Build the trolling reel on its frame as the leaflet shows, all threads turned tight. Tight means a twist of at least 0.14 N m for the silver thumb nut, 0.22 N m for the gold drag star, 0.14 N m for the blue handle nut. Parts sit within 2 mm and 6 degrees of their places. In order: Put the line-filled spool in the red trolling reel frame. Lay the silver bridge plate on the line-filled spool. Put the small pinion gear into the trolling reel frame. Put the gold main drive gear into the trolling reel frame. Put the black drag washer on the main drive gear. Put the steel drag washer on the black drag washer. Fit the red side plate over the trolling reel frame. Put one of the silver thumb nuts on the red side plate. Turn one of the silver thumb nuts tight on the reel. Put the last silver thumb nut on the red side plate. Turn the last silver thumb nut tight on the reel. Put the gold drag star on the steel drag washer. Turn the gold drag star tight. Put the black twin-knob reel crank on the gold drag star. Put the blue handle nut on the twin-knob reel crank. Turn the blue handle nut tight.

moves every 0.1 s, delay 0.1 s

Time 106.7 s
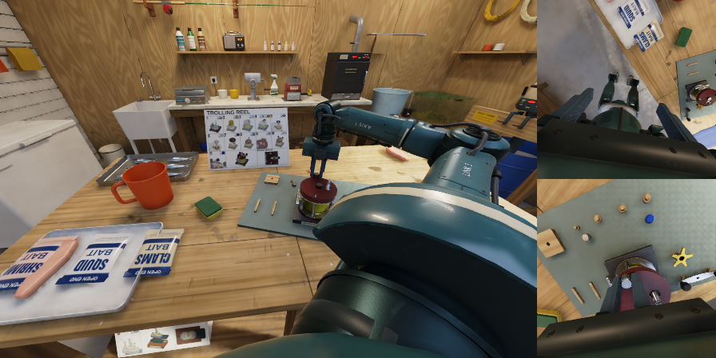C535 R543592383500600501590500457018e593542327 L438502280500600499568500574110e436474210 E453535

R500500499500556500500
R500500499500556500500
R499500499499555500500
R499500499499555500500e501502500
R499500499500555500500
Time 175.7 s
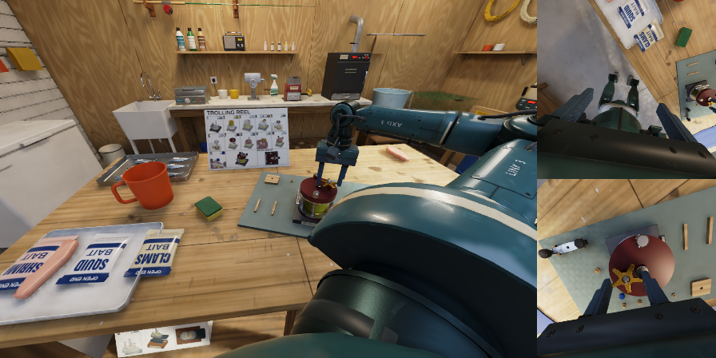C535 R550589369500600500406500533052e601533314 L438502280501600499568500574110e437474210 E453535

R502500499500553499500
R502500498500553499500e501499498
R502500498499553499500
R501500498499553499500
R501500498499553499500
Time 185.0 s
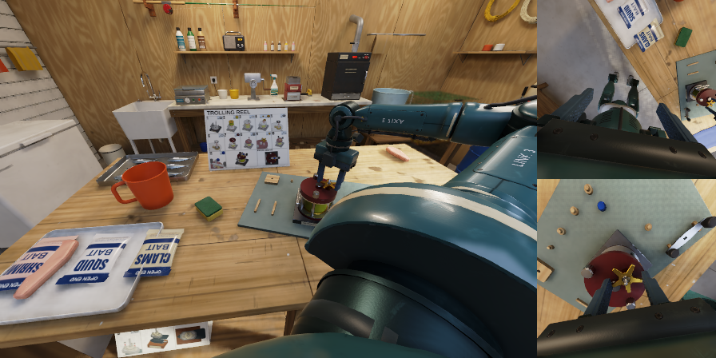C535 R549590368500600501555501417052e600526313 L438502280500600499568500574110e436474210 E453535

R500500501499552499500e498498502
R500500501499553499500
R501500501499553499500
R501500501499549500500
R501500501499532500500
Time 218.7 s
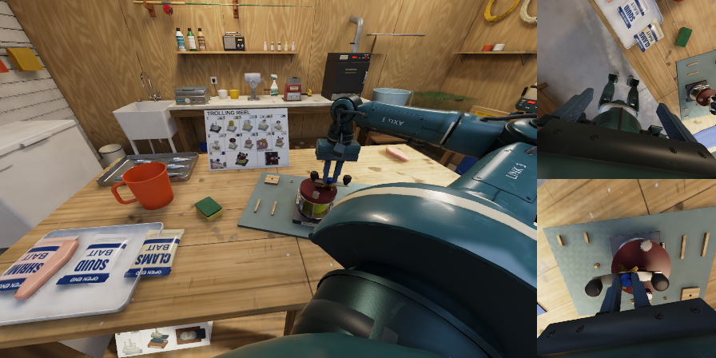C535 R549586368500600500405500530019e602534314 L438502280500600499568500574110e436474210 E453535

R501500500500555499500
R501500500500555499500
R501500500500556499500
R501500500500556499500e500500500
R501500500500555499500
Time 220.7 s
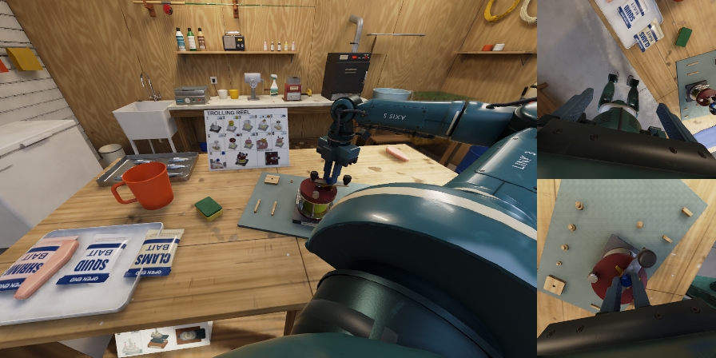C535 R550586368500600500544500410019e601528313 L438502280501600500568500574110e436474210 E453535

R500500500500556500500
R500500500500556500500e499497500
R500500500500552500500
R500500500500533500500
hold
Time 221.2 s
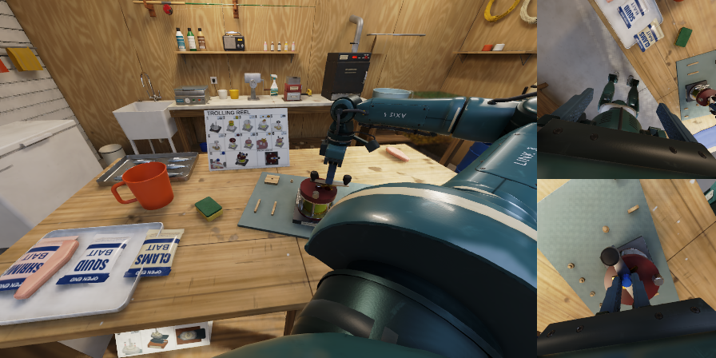C535 R550586368500600500449500414019e600525313 L438502280500600500568500574110e436474210 E453535

hold
hold
R500500500500500500510
R500500500500500500508
hold
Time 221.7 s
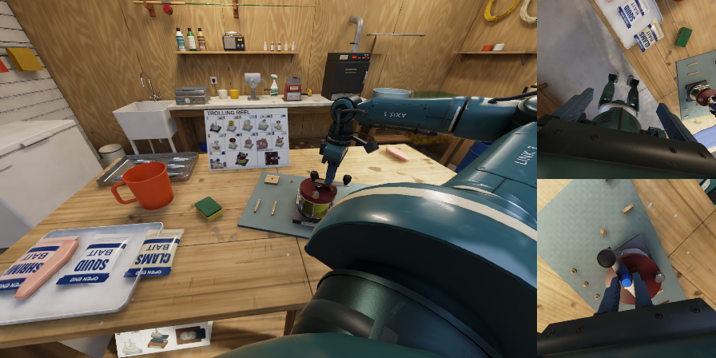C535 R550586368500600500447500415027e600525313 L438502280500600499568500574110e436474210 E453535

hold
R500500500500488500500
R500500500500467500500
R500500500500451500500
R500500500500446500500e501508502
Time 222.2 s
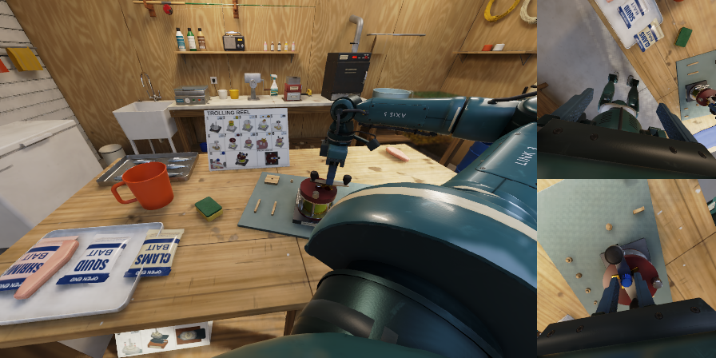C535 R550586368500600500476500403027e600525313 L438502280501600500568500574110e436474210 E453535

R500500500500445500500
R500500500500445501500
R500500500500445500500
R500500500500445500500
R500500500500445500500e501506501
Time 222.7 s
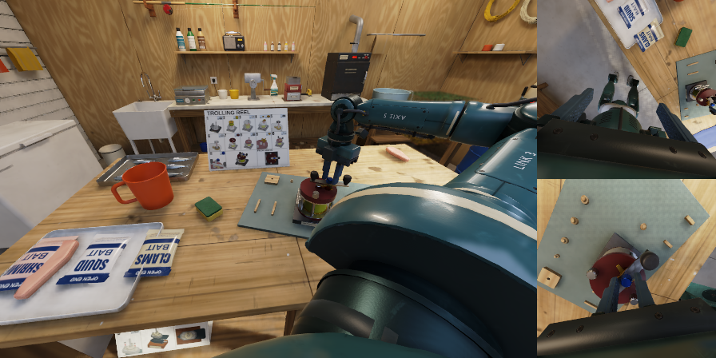C535 R550586368500600500576500435027e601528313 L438502280501600500568500574110e436474210 E453535

R500500500500445501500
R500500500500445501500
R500500500500445500500
R500500500500445500500
R500500500500445500500e501506501
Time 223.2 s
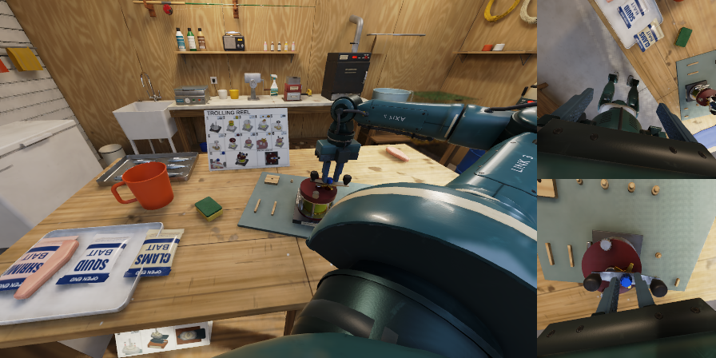C535 R550586368500600500595500530027e601530314 L438502280501600500568500574110e436474210 E453535

R500500500500446501500
R500500500500446501500
R500500500500445500500
R500500500500445500500
R500500500500445500500e500504501
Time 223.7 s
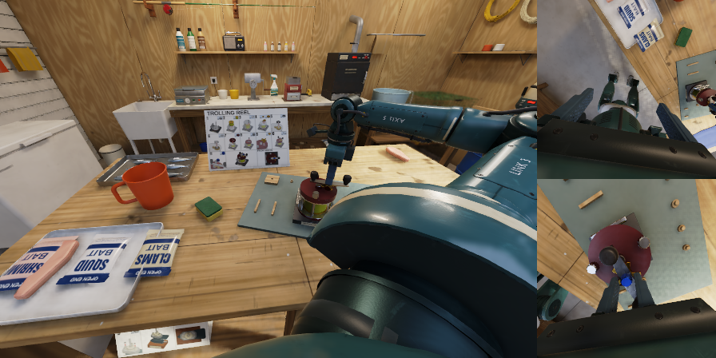C535 R550586368500600500526500597027e601532314 L438502280501600499568500574110e436474210 E453535

R500500500500445501500
R500500500500445501500
R500500500500445500500
R500500500500445500500e500506502
R500500500500445500500
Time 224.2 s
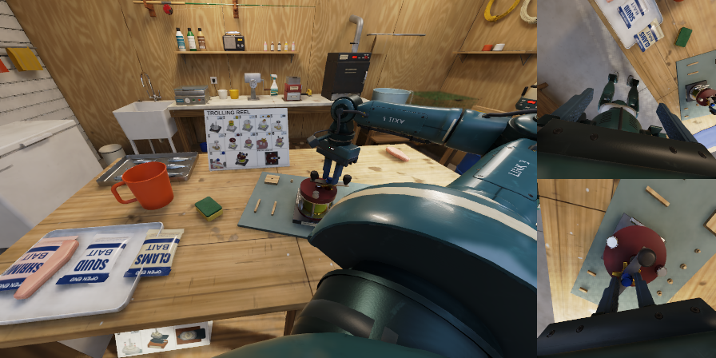C535 R550586368500600500440500580027e602532314 L438502280501600500568500574110e436474210 E453535

R500500500500446501500
R500500500500446500500
R500499500500457500500
R500500500500478500500
hold
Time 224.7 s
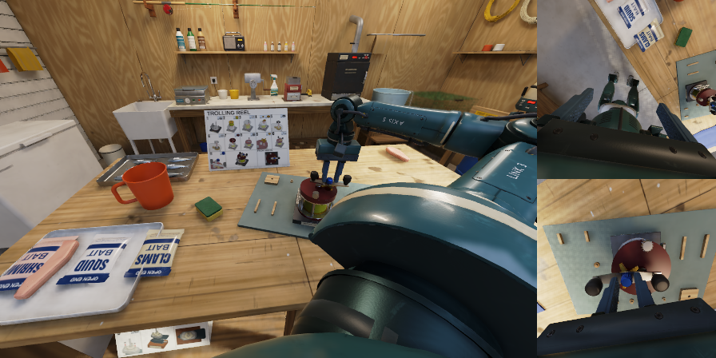C535 R550586368500600500400500505027e602534314 L438502280501600499568500574110e436474210 E453535

hold
R500500500500500500473
hold
hold
hold
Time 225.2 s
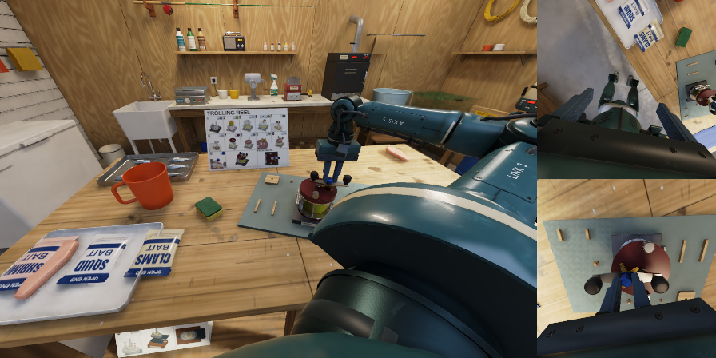C535 R550586368500600500400500503019e602534314 L438502280501600500568500574110e436474210 E453535

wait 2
R500500500500523500500
R500500500500545499500e500500500
R500500500500554499500
R501500500500555500500
R501500500500555500500e500500500
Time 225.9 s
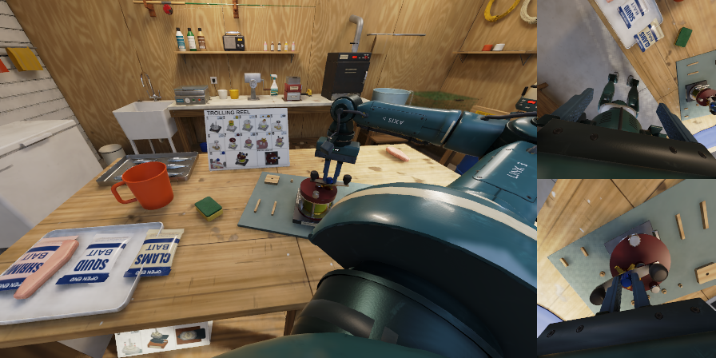C535 R549586368500600500415500552019e602534314 L438502280500600500568500574110e436474210 E453535

R501500500500555499500
R501500500500555499500
R501500500499555499500
R501500500499555500500
R501500500500555500500e500498499
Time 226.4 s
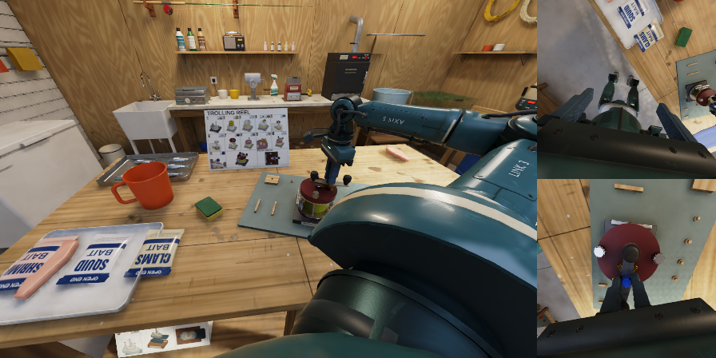C535 R550586368500600500498500600019e602532314 L438502280501600499568500574110e437474210 E453535

R501500500500555499500
R501500500500555499500
R501500500500555499500
R501500500500555499500e500499500
R501500500500555499500
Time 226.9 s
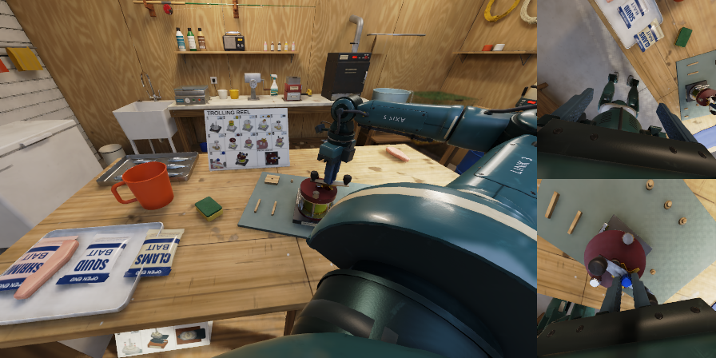C535 R550586368500600500584500555019e601530313 L438502280501600500568500574110e437474210 E453535

R500500500500555499500
R500500499500555499500
R501500499500554499500e499498500
R501500499499554499500
R500500500499555499500
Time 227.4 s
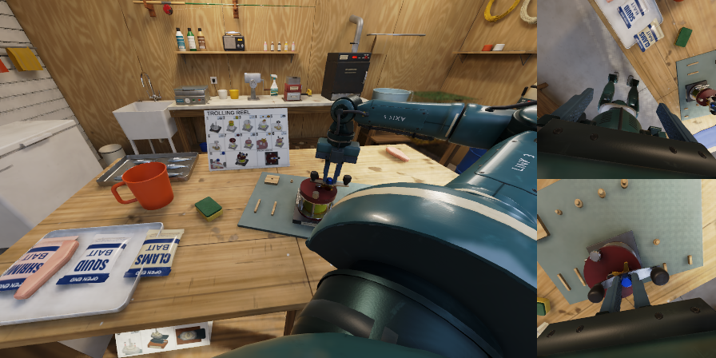C535 R550586368500600501587500450019e601529313 L438502280501600500568500574110e437474210 E453535

R500500500500555499500
R500500500500555499500e500496499
R500500500500555500500
R500500500500555500500
R500500500500555499500e499497500
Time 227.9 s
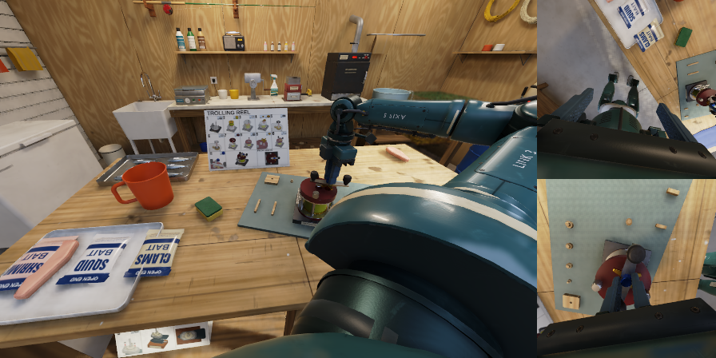C535 R550586368500600500514500401019e601527313 L438502280500600499568500574110e436474210 E453535

R500500500500551499500
R500500500500533500500
hold
hold
hold
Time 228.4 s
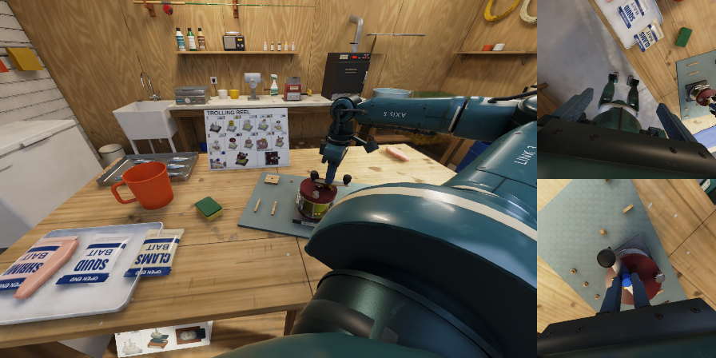C535 R550586368500600500447500415018e600525313 L438502280501600500568500574110e436474210 E453535

R500500500500500500510
R500500500500500500508
hold
hold
R500500500500488500500
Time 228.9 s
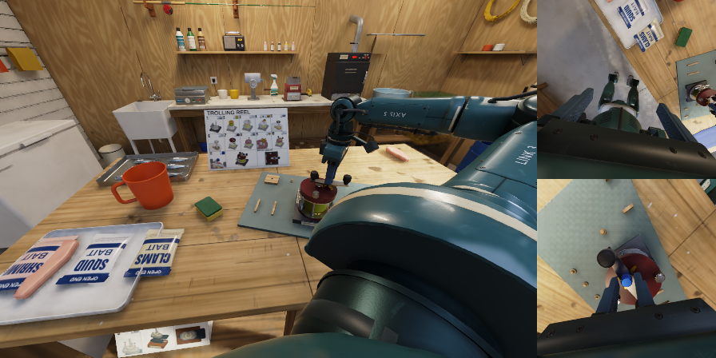C535 R550586368500600500447500415026e600525313 L438502280500600499568500574110e436474210 E453535

R500500500500467500500
R500500500500451500500
R500500500500446501500e502508501
R500500500499445501500
R500500500500445500500
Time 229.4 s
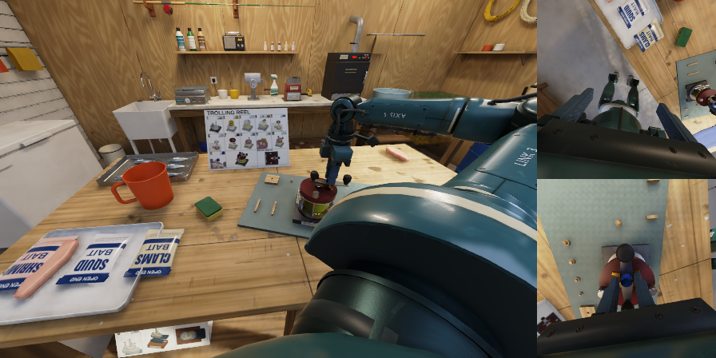C535 R550586368500600500516500401026e601528313 L438502280501600499568500574110e436474210 E453535

R500500500500445500500
R500500500500445500500
R500500500500445501500e501507501
R500500500500445501500
R500500500500445501500
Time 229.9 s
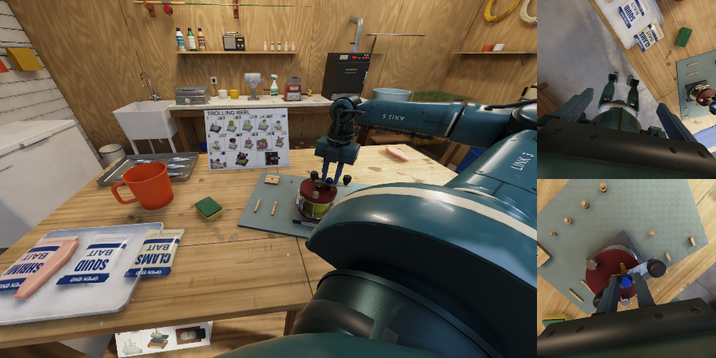C535 R550586368500600500588500452026e601529314 L438502280501600500568500574110e436474210 E453535

R500500500500445500500
R500500500500445500500
R500500500500445501500
R500501500500445501500e501505500
R500500500500446501500
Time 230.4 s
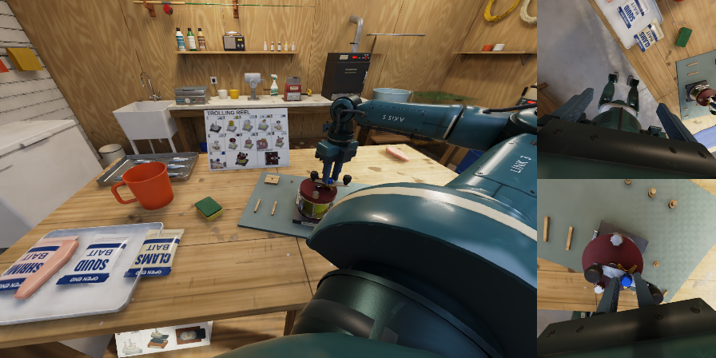C535 R550586368500600500582500557026e601531314 L438502280501600500568500574110e436474210 E453535

R500500500500445501500
R500500500500445500500
R500500500501445500500e501504500
R500500500500445501500
R500500500500445501500
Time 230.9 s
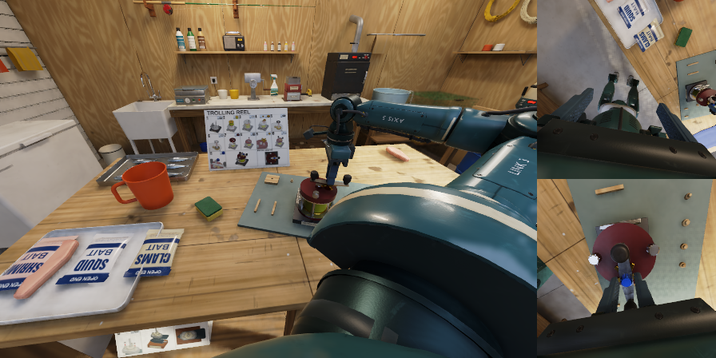C535 R550586368500600500496500600026e602533314 L438502280501600499568500574110e437474210 E453535

R500500500500446500500
R500500500500446500500e501503500
R500500500500445501500
R500500500500445501500
R500500500500445500500e500504501
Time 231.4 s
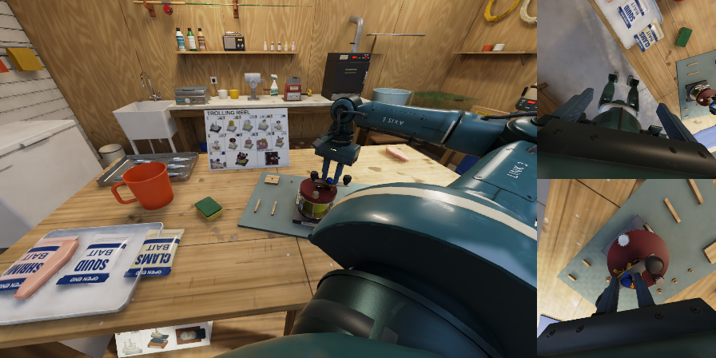C535 R550586368500600500419500559026e602534314 L438502280501600499568500574110e436474210 E453535

R500500500500457500500
R500500500500479500500
hold
hold
R500500500500500500473
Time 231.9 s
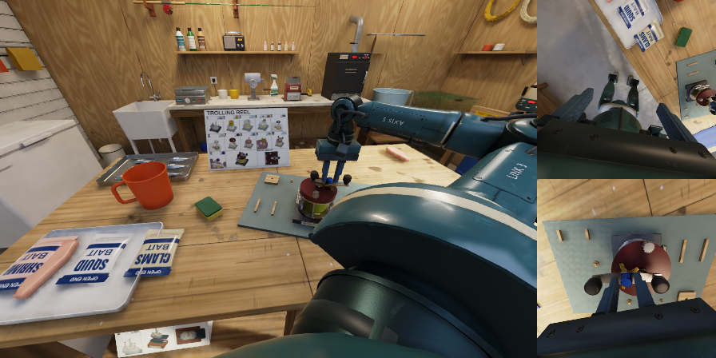C535 R550586368500600500400500503026e602534314 L438502280501600500568500574110e436474210 E453535

hold
hold
hold
hold
hold
R500500500500521500500
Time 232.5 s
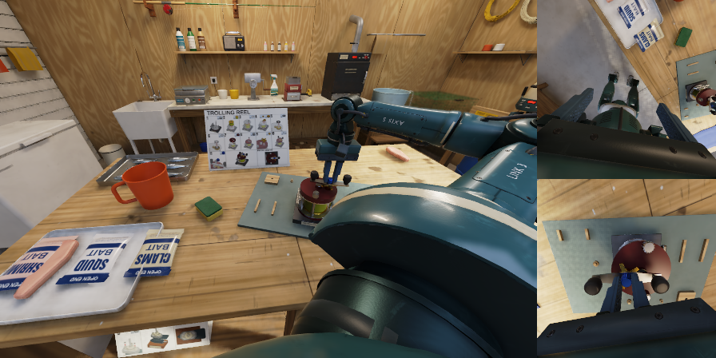C535 R550586368500600500400500503018e602534314 L438502280501600499568500574110e436474210 E453535

R500500500500542499500
R500500500500551499500e500498500
R501500500500551499500
R501500500500551500500
R501500500500551500500e500501500
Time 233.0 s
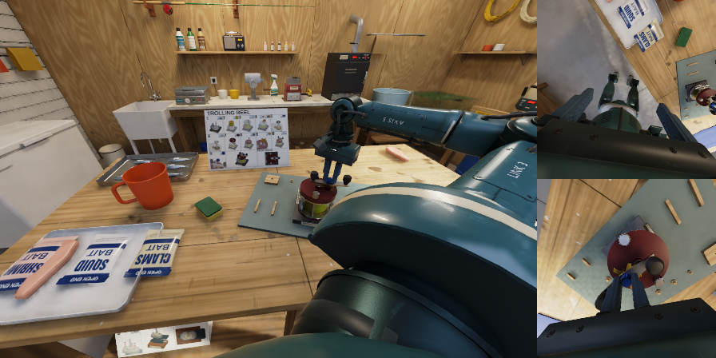C535 R550586368500600500430500572018e602533314 L438502280501600499568500574110e436474210 E453535

R501500500500552499500
R501500500500552499500
R501500500499551499500
R501500500499551499500
R501500500500552499500
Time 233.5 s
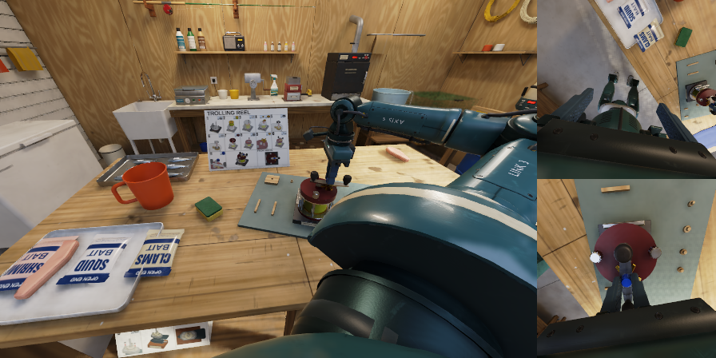C535 R550586368500600500526500597018e602532314 L438502280501600500568500574110e436474210 E453535

R501500500500552500500e500499499
R501500500500551499500
R501500500500551499500
R501500499500552499500
R501500499500552499500e500499500
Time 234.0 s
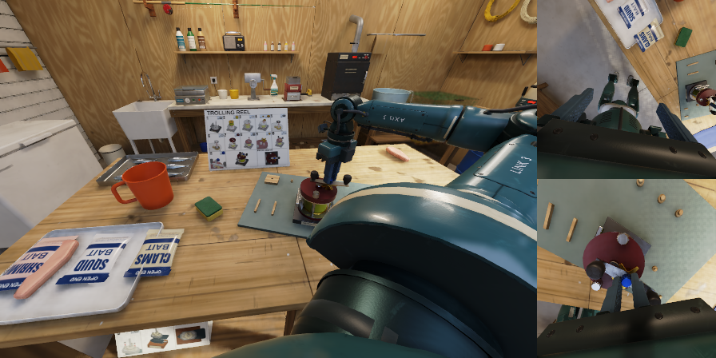C535 R550586368500600500590500544018e601531314 L438502280501600499568500574110e437474210 E453535

R501500499500551499500
R500500499500551499500
R500500499499552499500
R500500499499549499500
R500500499500536499500
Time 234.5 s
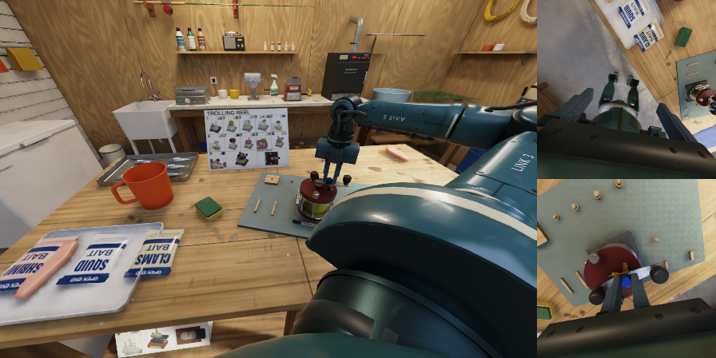C535 R550586368500600500588500453018e601529313 L438502280500600499568500574110e436474210 E453535

R500500499500523500500e500501500
R500500499500516500500
R500500499499514500500
R500500500499510500500
R500500500500507500500
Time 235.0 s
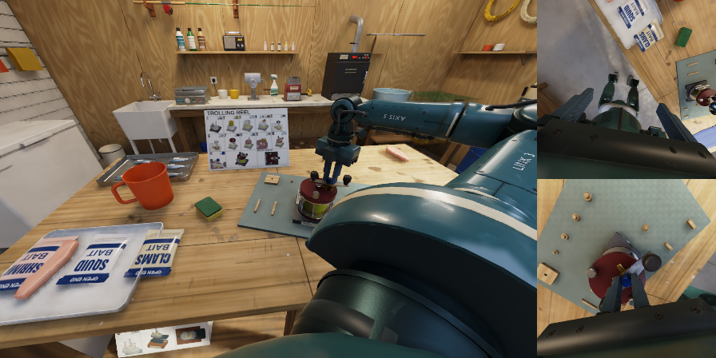C535 R550586368500600500564500423018e601528313 L438502280501600500568500574110e436474210 E453535

R500500500500505500500
R500500499500505500500
R500500499500505500500
R500500500500505500500
R500500500500505500500
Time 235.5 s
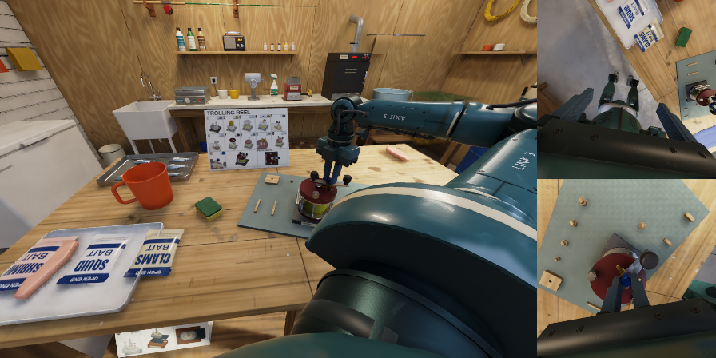C535 R550586368500600500557500418018e601528313 L438502280500600499568500574110e436474210 E453535

R500500500500506500500
R500500500500506500500
R500500500500505500500
R500500500500500500500
hold
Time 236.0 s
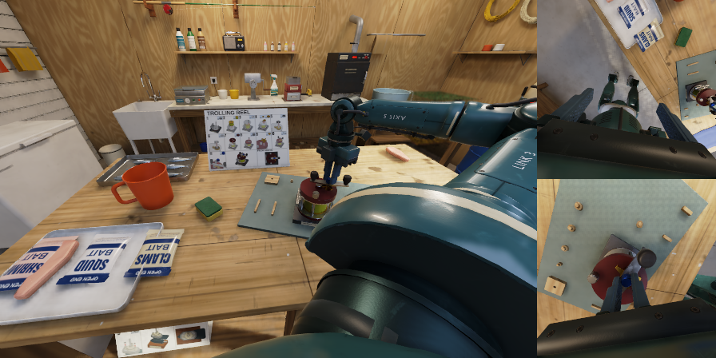C535 R550586368500600500551500414018e601528313 L438502280500600499568500574110e436474210 E453535

hold
hold
hold
R500500500500500500512
hold
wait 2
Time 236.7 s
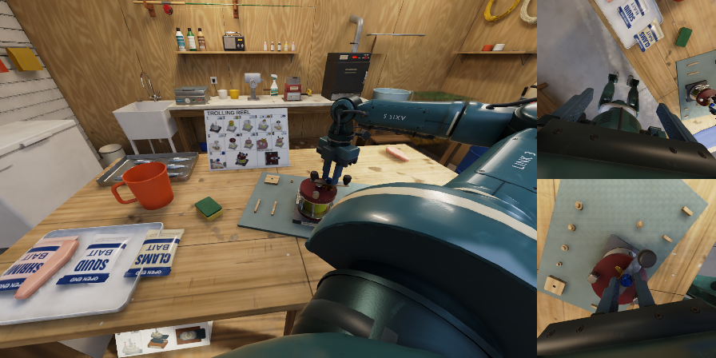C535 R550586368500600500552500414030e601528313 L438502280500600499568500574110e436474210 E453535

hold
hold
R500490500
R500479500500498500500
R501468499500493500500
R503462496500487500500
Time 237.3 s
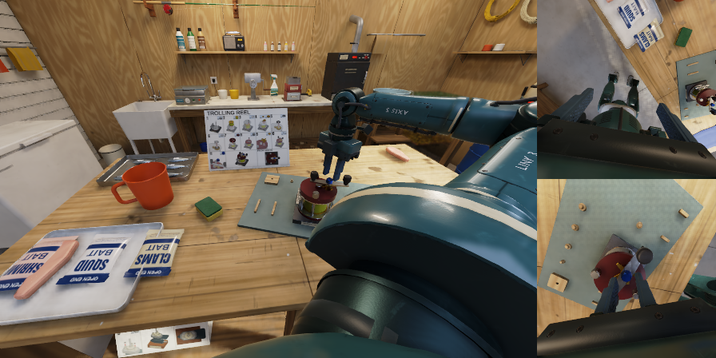C535 R550578368500600500555500417030e601527313 L438502280501600499568500574110e436474210 E453535

R512465487500483500500
R520473477500482500500e512497475
R525481471500482500500e514497467
R526488471499484500500
R521493477499488500500e509492468
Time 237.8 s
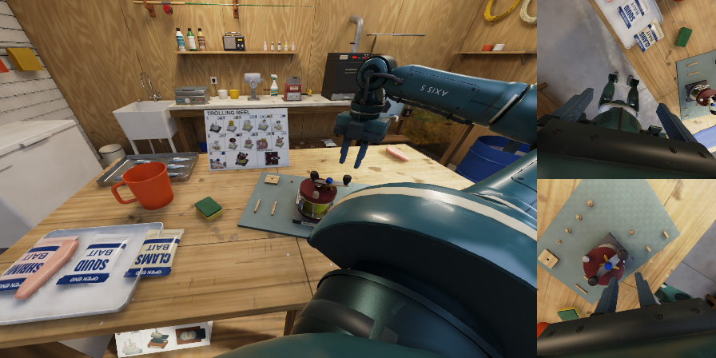C535 R560565357500600500578500438030e606525300 L438502280501600499568500574110e436474210 E453535

R514495484500491500500e504488474
R507498492e501490485
R502499497
R500500500499500500500
hold
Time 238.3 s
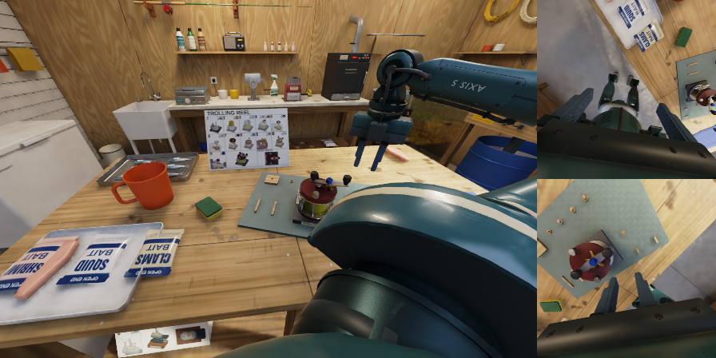C535 R564564352500600500583500445030e608522292 L438502280501600499568500574110e436474210 E453535

hold
hold
hold
hold
hold
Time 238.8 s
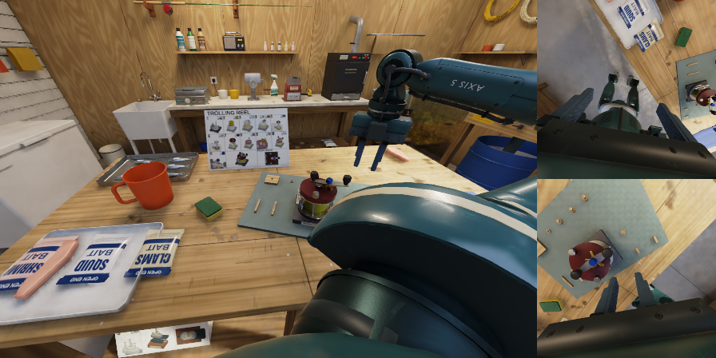C535 R564564352500600500583500445030e607522293 L438502280500600499568500574110e436474210 E453535

hold
hold
hold
hold
hold
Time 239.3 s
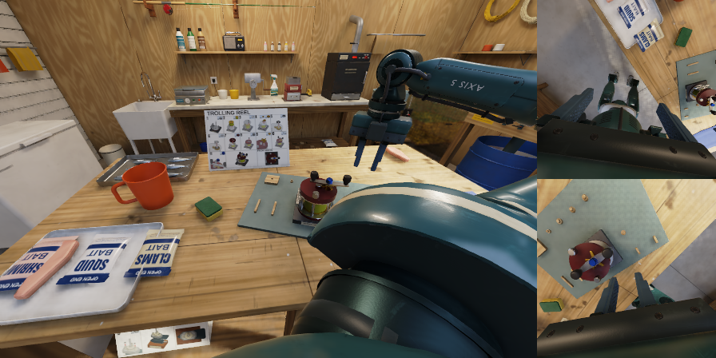C535 R564564352500600500583500445030e607522293 L438502280500600500568500574110e436474210 E453535

done
